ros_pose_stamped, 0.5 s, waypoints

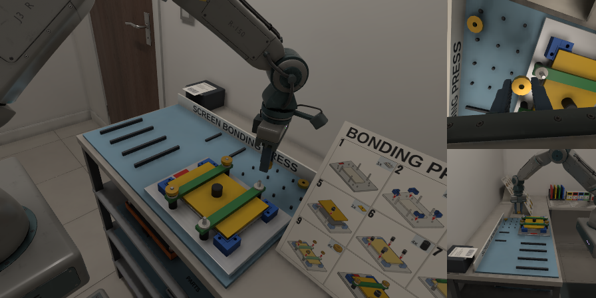R 580 -195 932, 0 0 -100, -94 -33 0, 29. Base. Camera 121 -455 1323, 62 54 -58, 69 -72 7
pose: {position: {x: 0.5804, y: -0.1949, z: 0.9321}, orientation: {x: -0.816, y: 0.578, z: 0.001, w: 0.001}}
gripper: {position: 0.0289}
base: {forward: 0.0000, left: 0.0000, turn_left: 0.000}

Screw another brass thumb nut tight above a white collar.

pose: {position: {x: 0.5719, y: -0.1953, z: 0.9364}, orientation: {x: -0.994, y: 0.113, z: 0.001, w: 0.000}}
gripper: {position: 0.0240}
